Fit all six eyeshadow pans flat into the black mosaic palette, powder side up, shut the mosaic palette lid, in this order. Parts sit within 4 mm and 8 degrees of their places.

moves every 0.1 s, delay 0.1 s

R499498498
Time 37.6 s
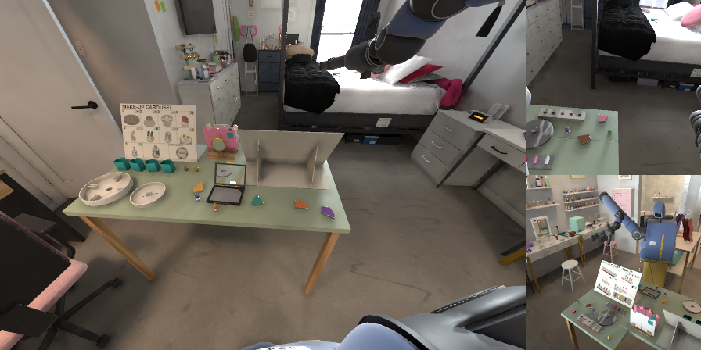C541 R568527419508529595600497493152t500408677i515590678m485590678e645456281 E486540

E491500
E467499
E434499
E401499
E378498
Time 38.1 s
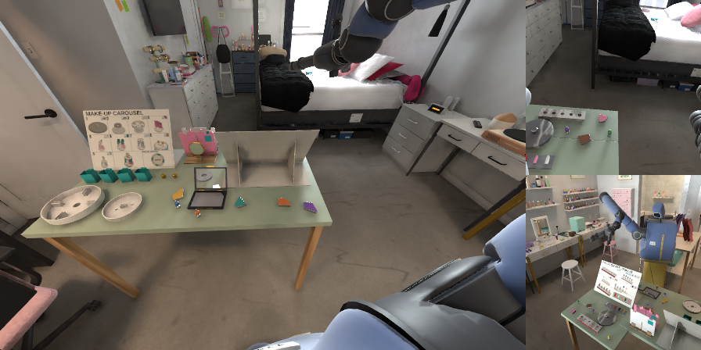C540 R535527428491529595599497510152t500408677i515590678m485590678e634456306 E476540

E369498
E376498
E398498
E432499
hold
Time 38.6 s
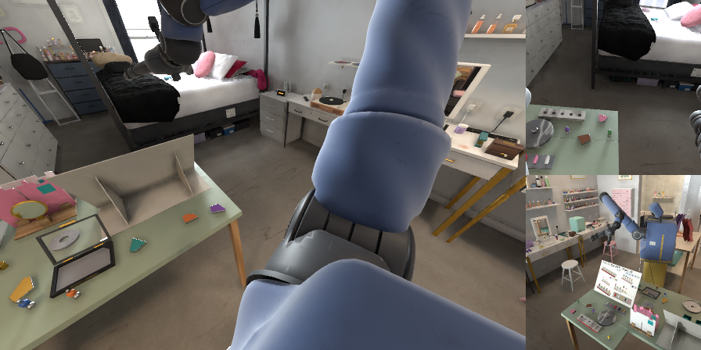C540 R408527409435529571573497568152t500408677i515590678m485590678e561456371 E439539

hold
hold
hold
hold
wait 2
B499499502
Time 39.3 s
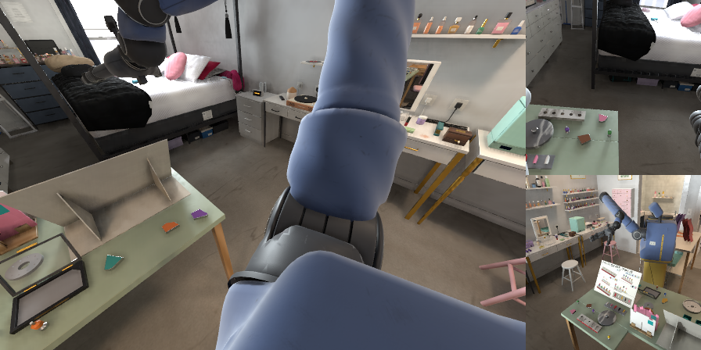C540 R394527401430529565567497574152t500408677i515590678m485590678e550456376 E434539

B495497507
B491494514
R502498498 B487491521
B482487528
B477484535
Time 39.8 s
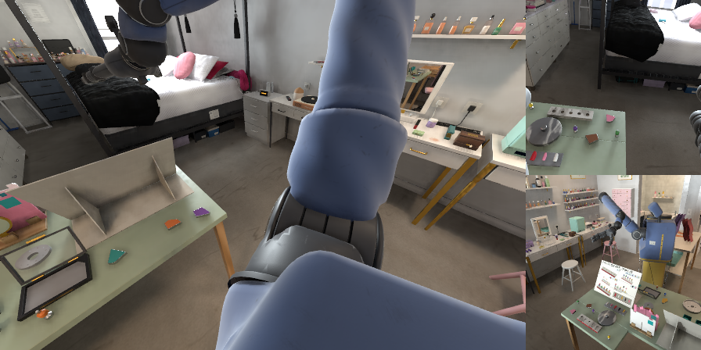C540 R395527401430529565567497574152t500408677i515590678m485590678e550456376 E434539

B474481542
B470478548
B467476553
B464473558
B461471563
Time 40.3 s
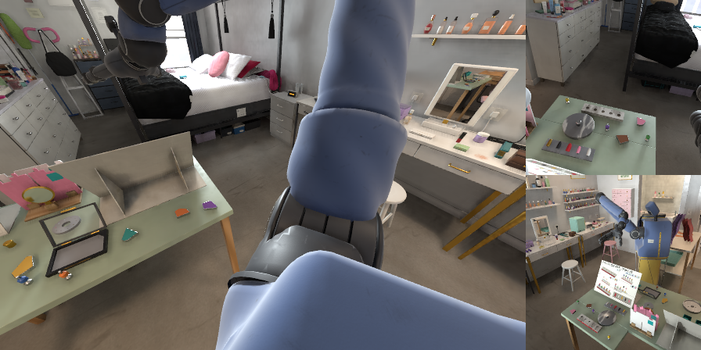C540 R394527401430529565567497574152t500408677i515590678m485590678e550456376 E434539

B458469568
B455466572
B454465574
B453464577
B451462580
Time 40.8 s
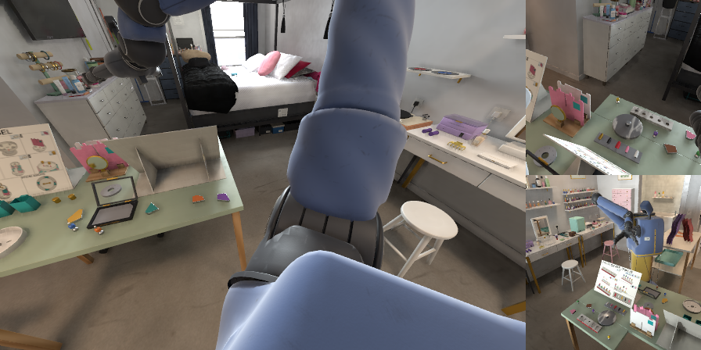C540 R394527401430529565567497574152t500408677i515590678m485590678e549456376 E434539

B449461581
B449461582
B450461582
B450461581
B451462580
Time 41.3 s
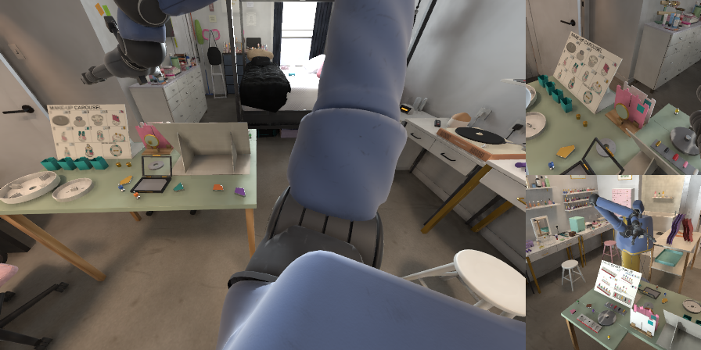C540 R394527401430529565567497574152t500408677i515590678m485590678e549456376 E434539

B452462579
B453464576
B454465574
B456467571
B459469567
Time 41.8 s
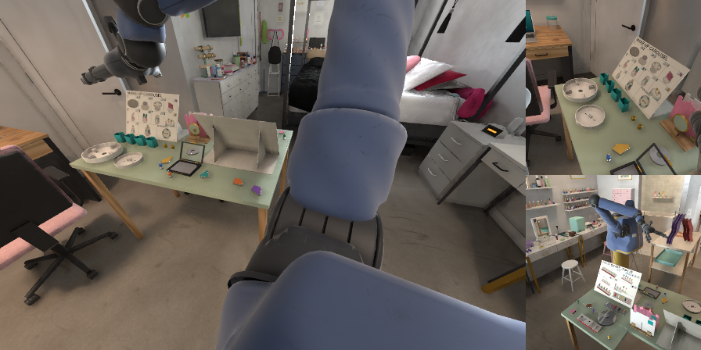C540 R394527401430529565567497574152t500408677i515590678m485590678e549456376 E434539

B462471562
B464473557
B467476551
B472479545
B475482540
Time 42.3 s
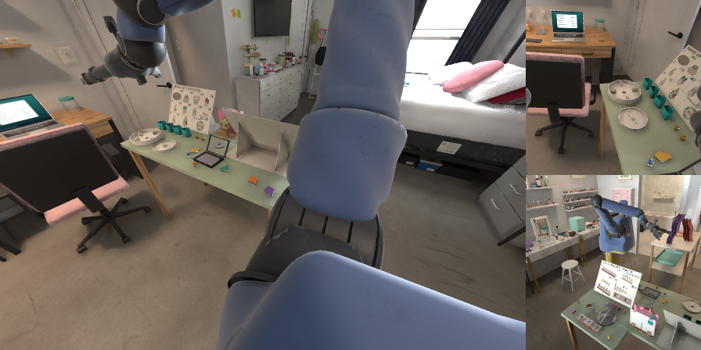C540 R394527401430529565567497574152t500408677i515590678m485590678e549456375 E434539

B479485533
B484488526
B488492519
B492495512
B496498505
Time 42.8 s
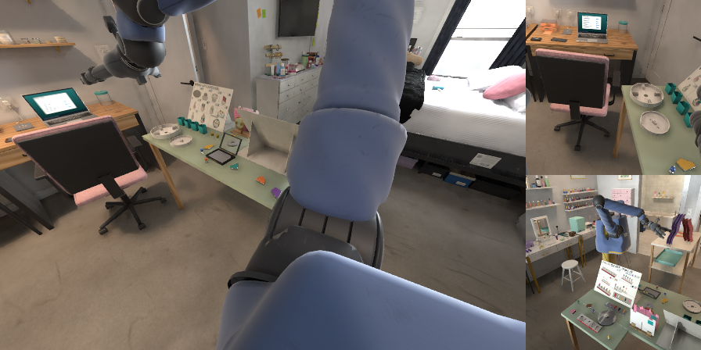C540 R394527401430529565567497574152t500408677i515590678m485590678e549456376 E434539

hold
hold
hold
hold
hold
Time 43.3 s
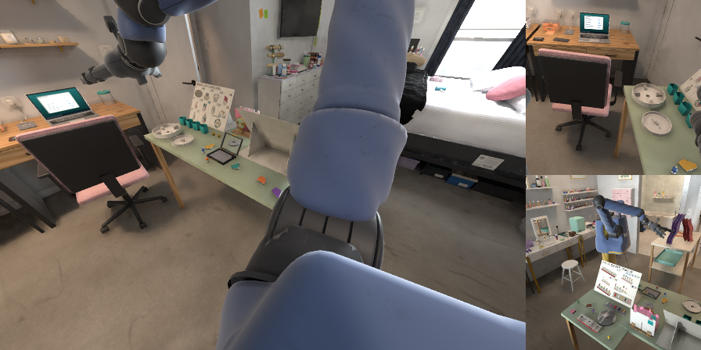C540 R394527401430529565567497574152t500408677i515590678m485590678e549456376 E434539

hold
hold
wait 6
R501499502493502498500t500507500i500493500m500493500e506514513
R502500507485504496500t500512500i500488500m500488500e507522520
R503505511479507496500t500511500i500489500m500489500e502514514
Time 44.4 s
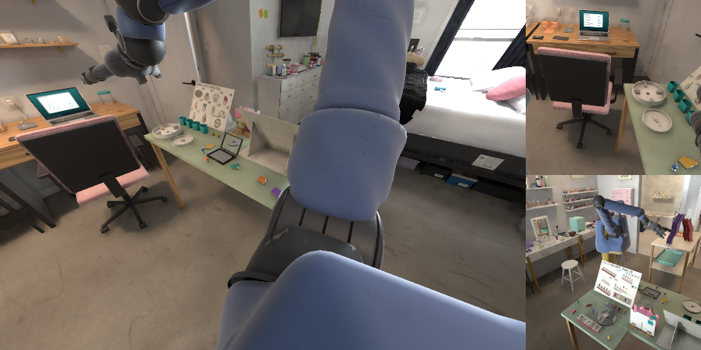C540 R394527402432536564569501573151t500412677i515586679m485586679e551460380 E434539

R504509513476511496500t500509499i500490499m500490499e496504506
R504513514477514503500t500507499i500489499m500489499e494506508
R504518516480517511500t500506500i500489500m500489500e497514514
R506522519482519515500t500506500i500488500m500488500
R506523521483520517500t500507500i500488500m500488500
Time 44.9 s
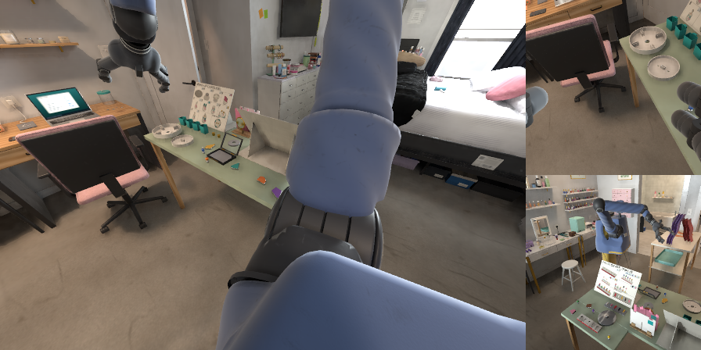C540 R396535410442557559581529551121t500426677i515569678m485569678e549462383 E434539

R506522519484520518500t500508500i500488500m500488500
R506522518485520518500t500508500i500488500m500488500
R505522518485520518500t500509500i500488499m500488499
R505522518485520518500t500509500i500488494m500488494
R506523518485520518500t500510500i500488489m500488489
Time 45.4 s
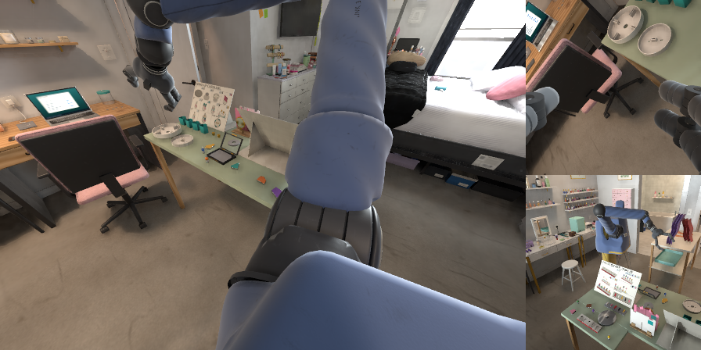C540 R399550423447558562573569499088t500439677i515549677m485549677e548475393 E434539

R506523518486520519500t500510500
R506522519486520519500t500510499i500496492m500496492
R505522519486519519500t500512491i500496493m500496493
R505522518486519519500t500512486i500497495m500497495
R506523518486520520500t500511489i500499500m500499500e503524514
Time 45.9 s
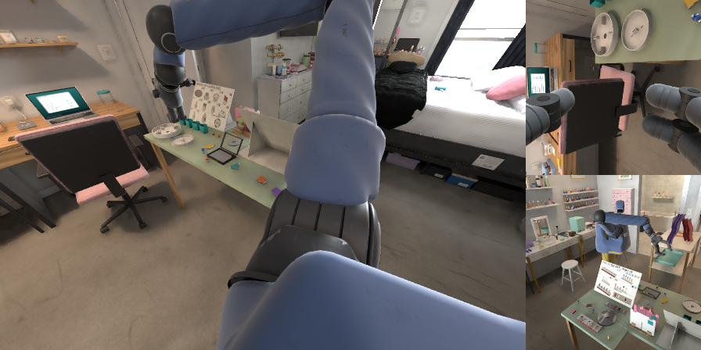C540 R402562433449558564540582458061t500453674i515537664m485537664e548484400 E434539

R505523518486520520500t500511498i500493497m500493497e503521512
R505522518486519520500t500500499i500500499m500500499
R506522518486519520500t500501497i500500499m500500499
R506523518486519519500t500496497i500503501m500503501
R505522518486519519500t500498498
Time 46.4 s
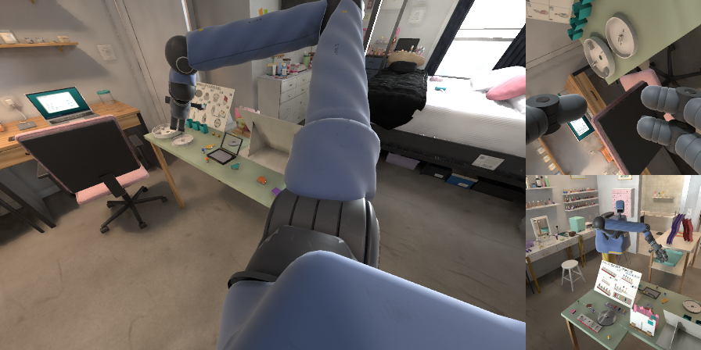C540 R405577445453558566482568429047t500465662i515534661m485534661e549499408 E434539

R505521518485519519500t500499498i500501500m500501500
R506521518484520519500
R505521518484520518500
R504521518483519516500
R505520518481519515500
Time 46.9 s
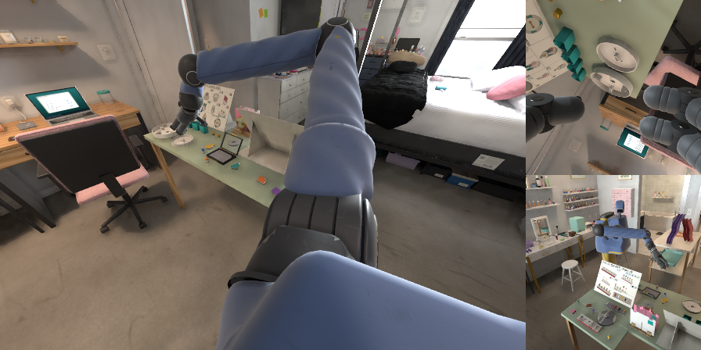C540 R407589455456562565440534428049t500463660i515535662m485535662e550510412 E434539

R506519518481520514500
R505519518481520513500
R504519517480521512500
R505518518480522510500
R504518518481522509500
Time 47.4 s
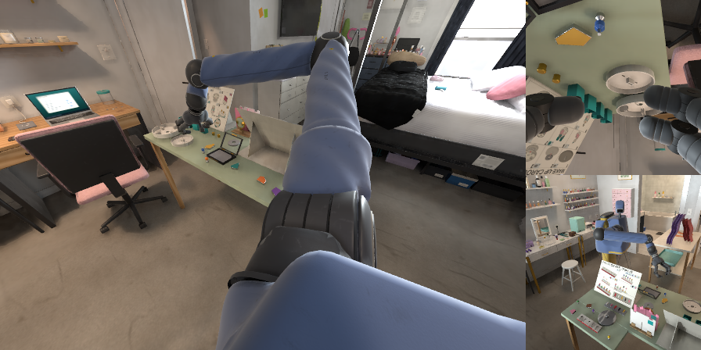C540 R410602466463574556412491453049t500463660i515535662m485535662e549517414 E434539

R504518517481522508500
R505518517480523506500
R505517518481524504500
R504517518481525503500
R504517517482525502500
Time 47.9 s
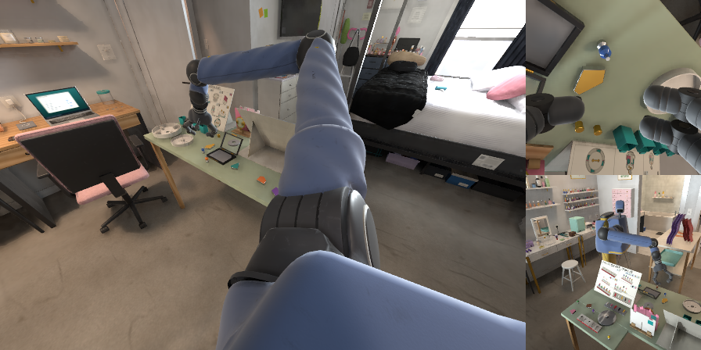C540 R412614476474588539405470504049t500463660i515535662m485535662e538515416 E434539

R504516517483525500500
R504517517483525499500
R503517517484526498500
R504517518485527496500
R503517517488526495500
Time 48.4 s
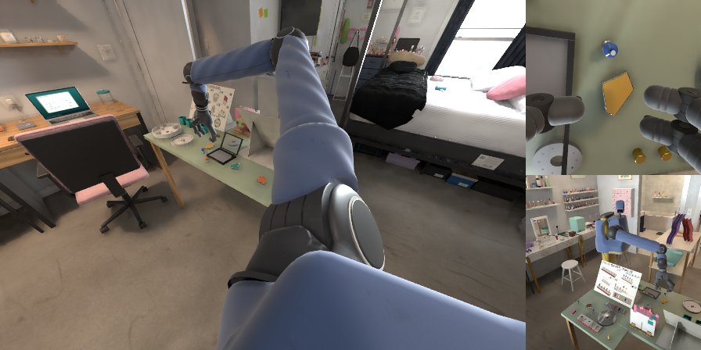C540 R415625486488598516421481558049t500463660i515535662m485535662e517514417 E434539

R504517516490525495500e444512498
R503513513493521496500e450510496
R502507509496516497500e463510496
R502503504499508498500
hold
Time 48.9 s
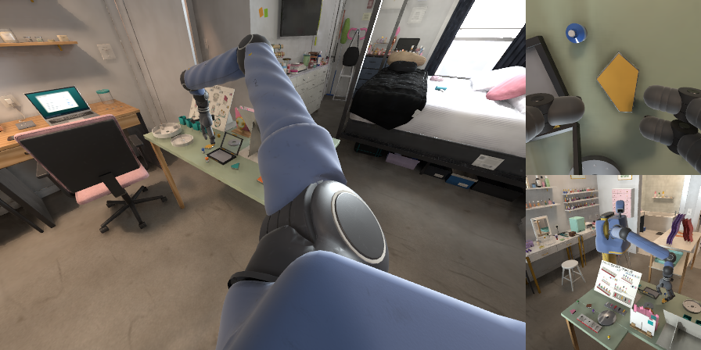C540 R417634494500600500452500588049t500463660i515535662m485535662e492518415 E434539

R501498498501500500500
hold
R500499498
R498504497
R496510496
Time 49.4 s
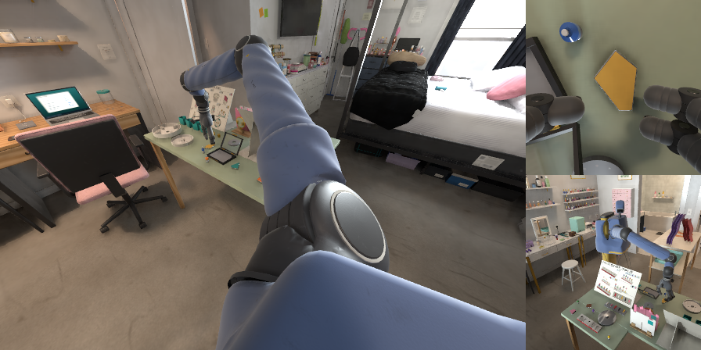C540 R417635495500600500454500589049t500463660i515535662m485535662e491518415 E434539

R495513496
R496513496
R499511496
R500508498
R500505498
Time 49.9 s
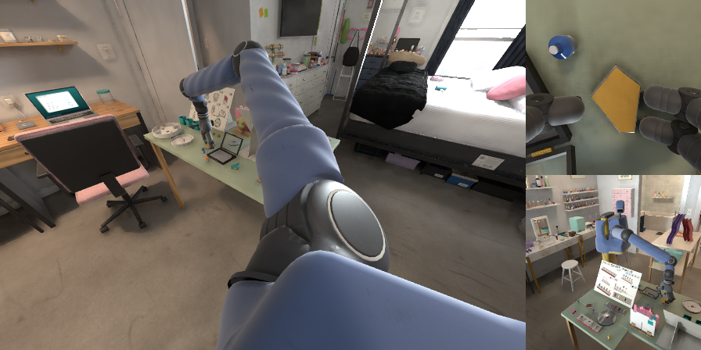C540 R415642493501600500453500589049t500463660i515535662m485535662e490522416 E434539

R500502498
hold
hold
Rt500504499i500496499m500496499
Rt500512499i500488499m500488499
